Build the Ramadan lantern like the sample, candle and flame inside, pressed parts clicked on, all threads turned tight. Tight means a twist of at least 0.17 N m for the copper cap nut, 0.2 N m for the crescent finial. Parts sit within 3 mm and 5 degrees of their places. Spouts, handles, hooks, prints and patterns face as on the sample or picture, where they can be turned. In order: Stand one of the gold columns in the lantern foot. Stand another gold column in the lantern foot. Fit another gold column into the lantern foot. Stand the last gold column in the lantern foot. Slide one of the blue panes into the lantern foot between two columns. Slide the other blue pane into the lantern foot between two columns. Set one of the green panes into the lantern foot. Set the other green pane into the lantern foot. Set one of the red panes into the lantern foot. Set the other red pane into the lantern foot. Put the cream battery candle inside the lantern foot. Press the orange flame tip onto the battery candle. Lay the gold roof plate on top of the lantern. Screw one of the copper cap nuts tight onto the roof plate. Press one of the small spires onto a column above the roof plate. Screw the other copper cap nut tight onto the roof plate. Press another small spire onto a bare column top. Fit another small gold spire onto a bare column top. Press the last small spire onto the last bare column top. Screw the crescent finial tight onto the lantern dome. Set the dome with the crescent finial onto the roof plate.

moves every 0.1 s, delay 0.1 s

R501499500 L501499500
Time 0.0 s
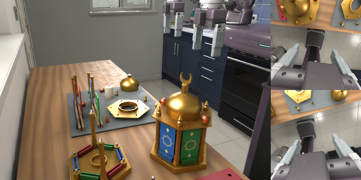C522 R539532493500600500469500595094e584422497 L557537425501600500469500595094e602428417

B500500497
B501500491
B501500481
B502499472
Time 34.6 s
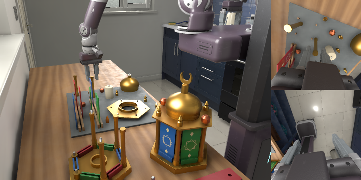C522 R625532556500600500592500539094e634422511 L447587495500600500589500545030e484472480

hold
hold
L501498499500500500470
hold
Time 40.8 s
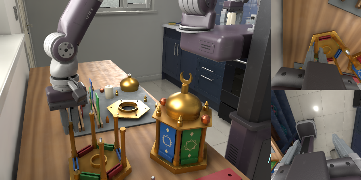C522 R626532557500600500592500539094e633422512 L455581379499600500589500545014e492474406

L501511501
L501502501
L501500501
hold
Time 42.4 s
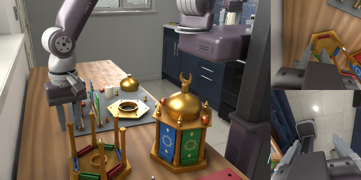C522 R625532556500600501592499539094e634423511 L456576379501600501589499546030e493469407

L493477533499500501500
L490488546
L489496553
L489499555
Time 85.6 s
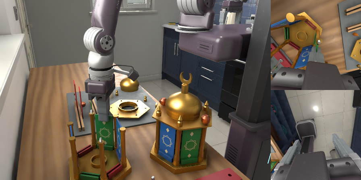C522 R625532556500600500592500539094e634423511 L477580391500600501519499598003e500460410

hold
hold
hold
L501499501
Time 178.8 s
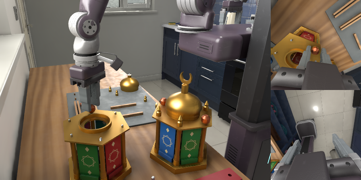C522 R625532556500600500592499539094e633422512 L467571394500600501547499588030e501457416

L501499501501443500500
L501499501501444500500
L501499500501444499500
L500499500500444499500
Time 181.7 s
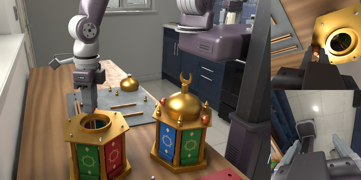C522 R625532556500600501592499539094e634422512 L467572393500600501477501403023e500458416

L501499501499556501500
L501499501499557501500
L501499501499556501500
L501499501499557501500
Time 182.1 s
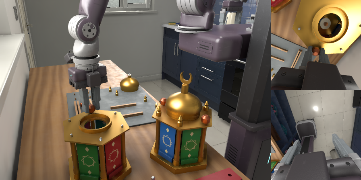C522 R625532556500600501592499539094e634422512 L467572393500600501413501450023e500458416

L501499501499557501500
L500499501500556501500
L500499501500555501500
L500499501500557501500
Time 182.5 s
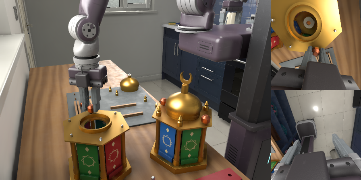C522 R625532556500600501592500539094e634422512 L468572393501600501405500531023e500458416

L500499501500556501500
Re500499500 L500499501500556501500e504502501
L500499501500556501500
L499499501500556501500
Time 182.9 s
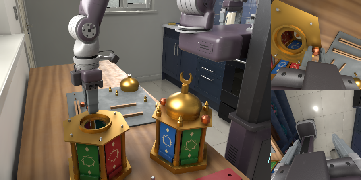C522 R625532556500600501592499539094e633422512 L468573393501600501460500592023e500458416

L499499502500556501500
L499499502500547501500
L499499502501533501500
L499499502501523501500
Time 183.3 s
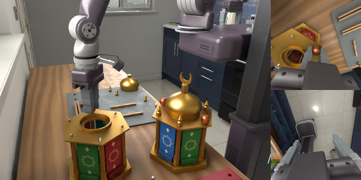C522 R625532556500600501592500539094e633422512 L468573393500600500537500593023e500459416

L500499502500519501500
L500499502500518501500
L500499502500518501500
L500499502500526501500
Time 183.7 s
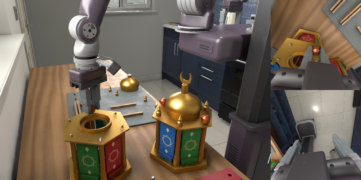C522 R625532556500600501592499539094e633422512 L468573393500600501564499576023e500459416

L500499503500541501500
L500499503500552501500
L500499503500556501500
L500499503500556501500
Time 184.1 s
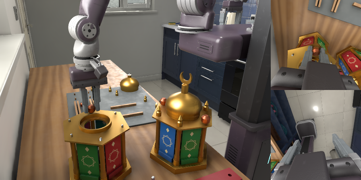C522 R625532556500600501592499539094e633422512 L468573393500600501595499530023e500459416

L500499503500556501500
L500499503500546501500
L501499503500528501500
L501499503500515501500
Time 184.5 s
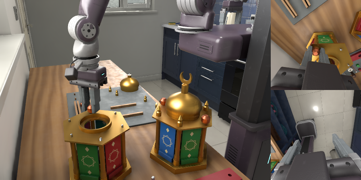C522 R625532556500600501592499539094e633422512 L467573393501600500589500454023e500459416

L501499503501510501500
L501499503501510501500
L501499503501510501500
L501499503501507501500
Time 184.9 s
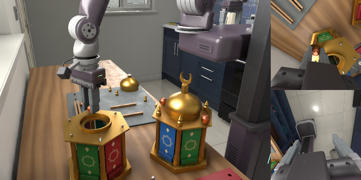C522 R625532556500600501592499539094e634422512 L467573393500600500578500437023e500459416

hold
hold
L501498503501500501510
L501496503501498501507
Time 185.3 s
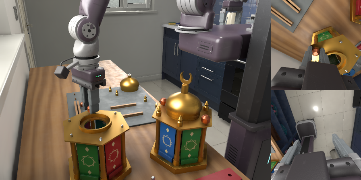C522 R625532556500600501592499539094e634422512 L467573393500600500573500432023e500459416

L501494502501487501500
L501494501501473500500
L500496500500459500500
L500499500500449500500
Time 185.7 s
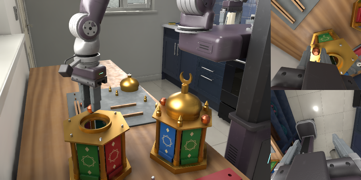C522 R625532556500600500592500539094e634422512 L468571394500600501585501448030e501457416

L501499500501445500500
L501499500501444500500
L501499500500444500500
L501499501500444499500
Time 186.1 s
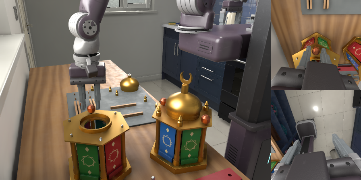C522 R625532556500600501592499539094e633422512 L467571393499600501599501514030e501457416

L501499501501444499500
L501499501501444500500
L501499500500444500500
L501499500500444500500
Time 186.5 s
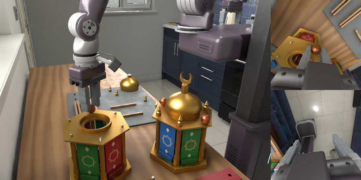C522 R625532556500600500592499539094e633422512 L467571394500600501547499588030e501457416

L501499501501443500500
L501499501501443500500
L501499501501444499500
L501499500500443499500
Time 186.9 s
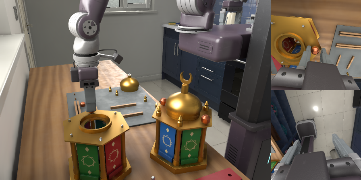C522 R625532556500600500592499539094e633422512 L467571394499600501466499594030e501457416

L501499500500443500500
L501499501500444500500
L501499501501444500500
L501499500501444500500
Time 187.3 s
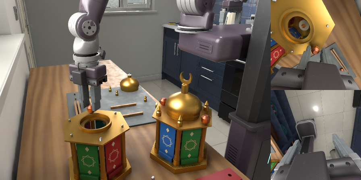C522 R625532556500600500592499539094e633422512 L467571393500600501407500537030e500457416

L501499500500443500500
L501499501500443500500
L501499501500443500500
L501499500500444500500
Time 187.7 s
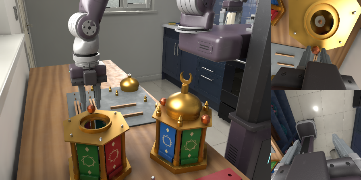C522 R625532556500600500592499539094e633422512 L467571394500600501410500456030e500457416

L501499500500445500500
L501499501500446500500
L501502501500453500500
L501505500500466500500
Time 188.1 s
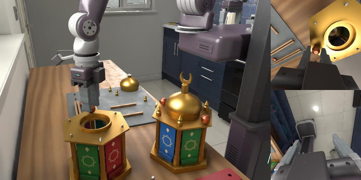C522 R625532556500600500592499539094e633422512 L467571394500600501472501404030e500457416

L501504500500481500500
hold
hold
hold
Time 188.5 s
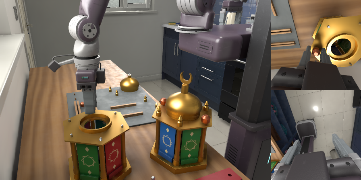C522 R625532556500600500592499539094e633422512 L467573393500600501505501400030e500458416

L501499501500500500470
hold
hold
hold
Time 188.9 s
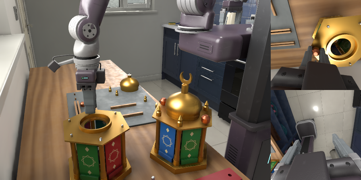C522 R625532556500600501592499539094e633422512 L467573393500600501505501400023e500458416

L501499502500507500500
L501499502500520500500
L501499502500534500500
L501499502500547501500
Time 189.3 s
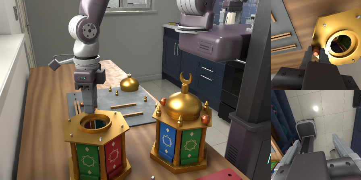C522 R625532556500600501592499539094e633422512 L467573393500600501485501401023e500458416

L501499502500554501500
L501499501500556500500
L501499501499557501500
L501499501499557501500
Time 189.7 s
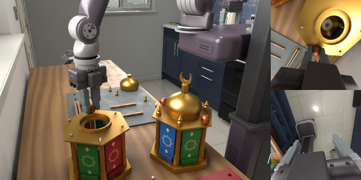C522 R625532556500600501592499539094e634422512 L467573393500600501419501441023e500458416

L501499501499557501500
L500499501499557501500
L500499501499556501500
L500499501500556501500
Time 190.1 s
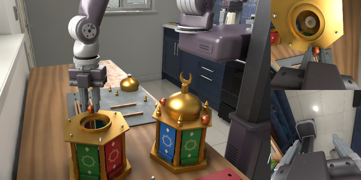C522 R625532556500600501592500539094e634422512 L468573393500600501402500522023e500458416

L500499501500556501500
L500499501500556501500
L500499501500557501500
L500499502500557501500
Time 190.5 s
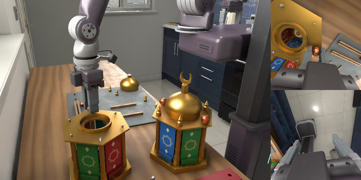C522 R625532556500600501592499539094e633422512 L468573393501600501451500587023e500458416

L500499502500556501500
L500499502500556501500
L500499502500557501500
Re500499500 L500499502500556501500e503503501
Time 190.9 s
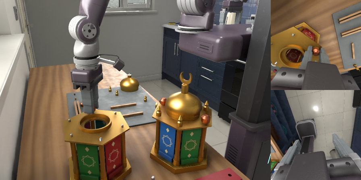C522 R625532556500600501592499539094e633422512 L468573393500600500532499595023e500458416

L500499502500557501500
L500499502500556501500
L500499502500556501500
L500499502500557501500
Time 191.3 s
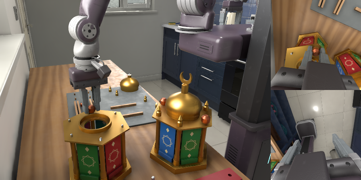C522 R625532556500600501592499539094e633422512 L468573393500600501592500539023e500459416

L500499502500556501500
L500499502500557501500
L501499501500493500500
hold
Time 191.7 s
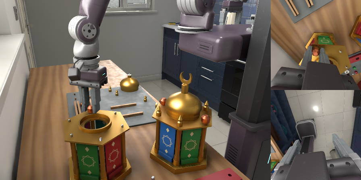C522 R625532556500600501592499539094e633422512 L468573393500600501595500467024e500459416

hold
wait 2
L501502501
L501505501500500500500
L501505501500504500500
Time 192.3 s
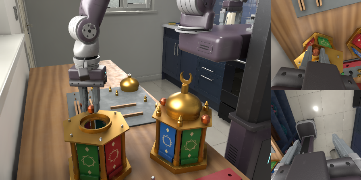C522 R625532556500600500592500539094e633422512 L468573393500600501600500493023e500459416

L501505501500508500500
L499500500500500500500
hold
hold
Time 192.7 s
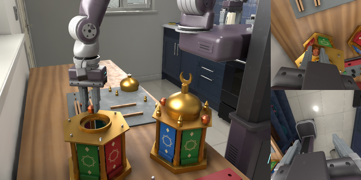C522 R625532556500600500592500539094e633422512 L468573393500600500599500489023e500459416

hold
hold
L500500500500500500500
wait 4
L500500500500500500510
L500500500500500500508
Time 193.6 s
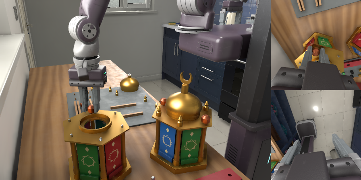C522 R625532556500600500592500539094e633422512 L468573393500600501600500491023e500459416

hold
hold
L501496501
L501492501
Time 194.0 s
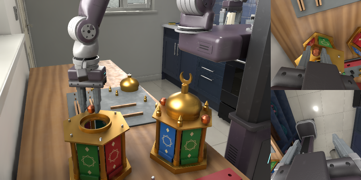C522 R625532556500600501592499539094e633422512 L467573393500600501600500491031e500459416

L501486502
L501479505
L502481516499500500500
L504496534
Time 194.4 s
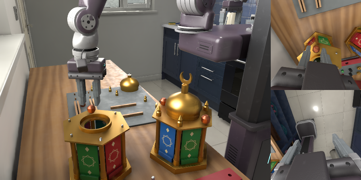C522 R625532556500600501592499539094e633422512 L467566395500600500600500491031e502455418

L505509547500500500500
L505513552
L505513553
L505513553
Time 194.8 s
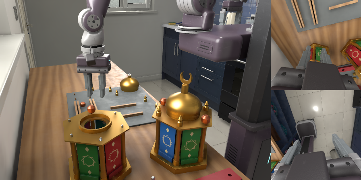C522 R625532556500600501592499539094e633422512 L469570414500600499600500491031e501452427

L506514553
L506514553
L506514553
L505514553501501501500
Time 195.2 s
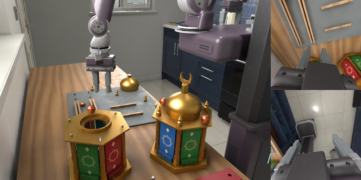C522 R625532556500600501592499539094e633422512 L470576437500600499600499491031e497454440

L505513554
L506513554
L506514553
L506514553
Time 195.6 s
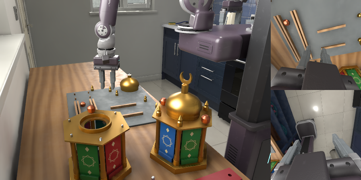C522 R625532556500600500592499539094e633422512 L472582460500600499600500490031e495458456

L506514553
L506514553
L505513553502501500500
L505513553
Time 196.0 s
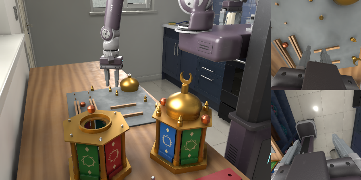C522 R625532556500600500592499539094e633422512 L473588482500600498599500490031e495464472

L502514553
L495515550
L489514544
L484512535
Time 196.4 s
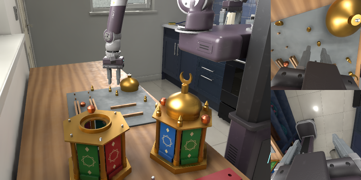C522 R625532556500600500592500539094e633422512 L472594504500600499599500489031e496473487

L483509524
L486506515
L491503507
hold
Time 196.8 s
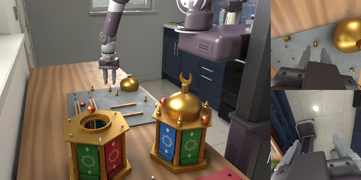C522 R625532556500600500592500539094e634422512 L465598513500600499599500489031e495481492

hold
hold
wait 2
L500499499
hold
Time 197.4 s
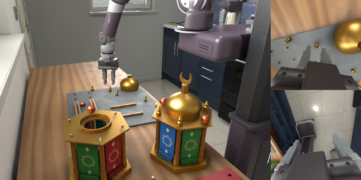C522 R625532556500600500592500539094e633422512 L465598513500600500599500489031e494481493

hold
L501499499
hold
L501499499500500500497
L502503499
L503508500
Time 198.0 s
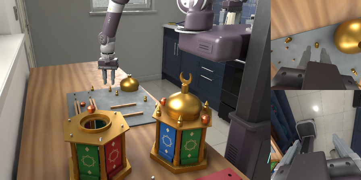C522 R625532556500600500592500539094e633422512 L465598513500600500599500489030e494481492

L503515500500501500500
L502520500
L502518499
L501512499
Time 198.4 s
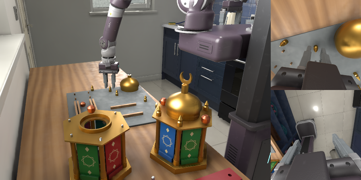C522 R625532556500600500592500539094e633422512 L466605513500600500599500488028e494487493

L500506499
hold
hold
hold
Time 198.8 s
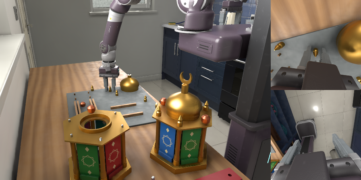C522 R625532556500600500592500539094e633422512 L466609513500600500599500488028e493491494

L501499500500500500472
hold
hold
hold
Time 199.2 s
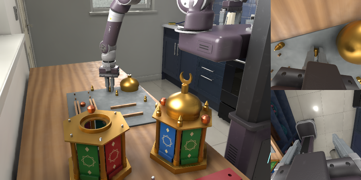C522 R625532556500600500592500539094e633422512 L466609513500600500599500488013e493491494

L501498499
L502494499
L503489498
L510482492
L517476485
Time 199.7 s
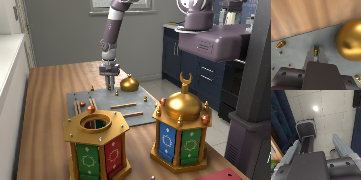C522 R625532556500600500592500539094e633422512 L466606513500600500599500488013e494488493

L521470477
L522466468
L517468458
L510473450
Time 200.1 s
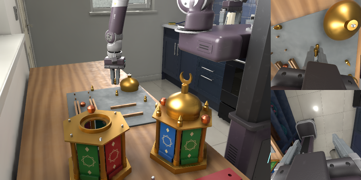C522 R625532556500600500592500539094e633422512 L475593502499600500599501488013e497473488

L505476447
L503478447
L502478446
L503477446
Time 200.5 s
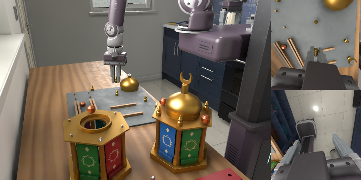C522 R625532556500600500592500539094e633422512 L477583480500600501599500488013e498461474

L504477445
L504477445
L503477446
L503477446
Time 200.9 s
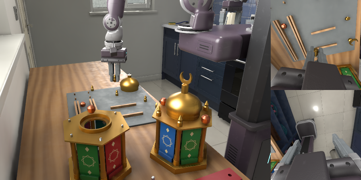C522 R625532556500600500592500539094e633422512 L479573457500600501599500488013e501451457

L503477446
L503477446
L503479445
L503481445
